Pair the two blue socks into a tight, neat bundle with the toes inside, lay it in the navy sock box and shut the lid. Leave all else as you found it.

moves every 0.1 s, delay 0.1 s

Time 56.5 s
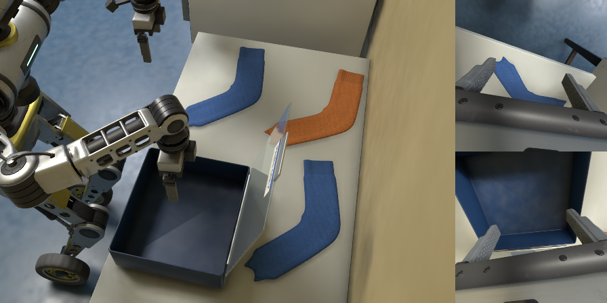C554 R476734404500600499511501599110e411690374 L451730507500600500511500599110e430687575

hold
B502500495
B506500484
B511500468
R500501498 B517499454
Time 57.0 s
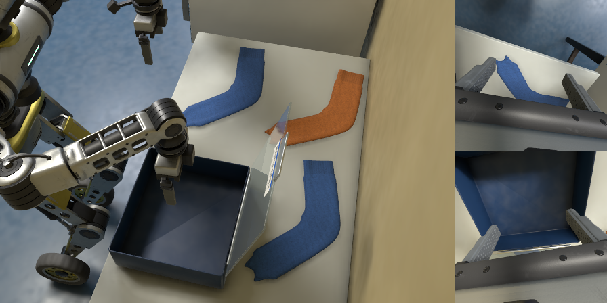C554 R474734398500600499516501599110e408690371 L455730502500600500516500599110e438687571

L501500498 B521499443
B523499435
B524498432
B524498434
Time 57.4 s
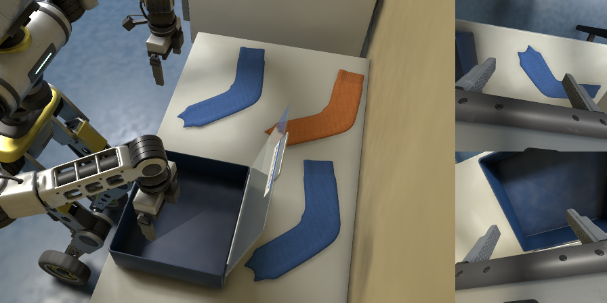C554 R467734377500600499532501595110e399690363 L466730483500600500532500595110e456687557

B522499439
B519499447
B514499459
B509500474
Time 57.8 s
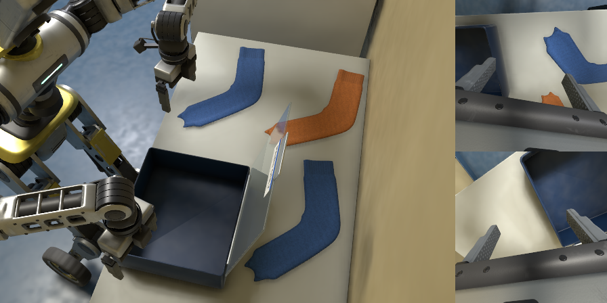C554 R455734355500600500549500587110e383690354 L474730459500600500549500587110e481687530

R500499501 L499500502
R501499502 B506500510
B514500528
R503501500 L502500500 B524501544
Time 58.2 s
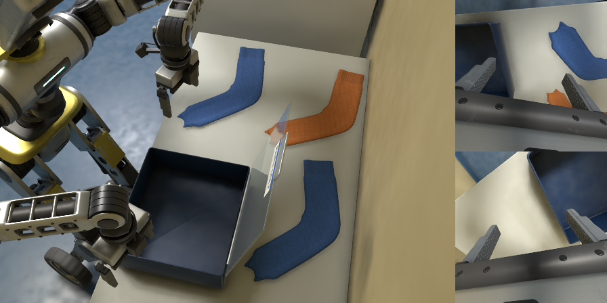C554 R457733355500600500549500587110e384690353 L475730459500600500549500587110e483687529

B530502555
B533502559
R500500501 L500500501 B531501556
B525501546
